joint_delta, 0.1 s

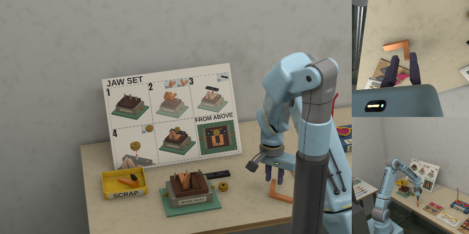R joints -20 30 -20 114 5 45 20, 511 34 884, -1 1 -100, 68 73 0, 25. Torso joints 465. Base. Camera -778 531 1877, 85 -15 -50, -20 -98 -4

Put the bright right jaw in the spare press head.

R506522509506519467500500
